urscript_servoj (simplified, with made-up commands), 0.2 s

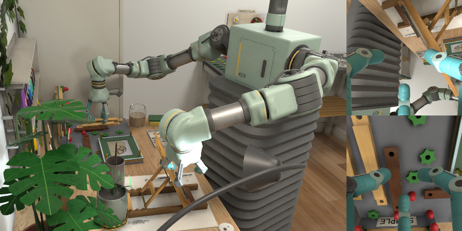R joints 30 53 -16 80 100 -127 8, 459 -518 75, 0 1 -100, 78 63 0, 41, tips 0 -29 146, 25 14 147, -25 14 147. L joints 99 29 -119 64 -66 106 -26, 506 155 235, -49 -45 -75, 87 -35 -36, 61, tips 0 39 147, 33 -19 146, -33 -19 146. Torso joints 403. Base. Camera 1058 807 763, -55 -72 -42, -81 58 6
right: servoj([0.5227, 0.9248, -0.2790, 1.4031, 1.7494, -2.2088, 0.1348])
right: rq_move(181)
right: set_thumb([0.000, -0.029, 0.146])
right: set_index([0.025, 0.014, 0.147])
right: set_middle([-0.025, 0.014, 0.147])
left: servoj([1.7197, 0.5066, -2.0755, 1.1108, -1.1432, 1.8436, -0.4527])
left: rq_move(145)
left: set_thumb([0.000, 0.039, 0.147])
left: set_index([0.033, -0.019, 0.146])
left: set_middle([-0.033, -0.019, 0.146])
set_torso([0.403])
set_base([0.000, 0.000, 0.0000])

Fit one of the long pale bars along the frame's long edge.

right: servoj([0.5184, 0.9488, -0.2388, 1.2895, 1.6897, -2.1417, 0.2493])
right: set_middle([-0.025, 0.014, 0.146])
left: servoj([1.7186, 0.5064, -2.0757, 1.1105, -1.1433, 1.8430, -0.4531])
left: set_middle([-0.034, -0.020, 0.146])
set_base([0.000, 0.000, 0.0003])
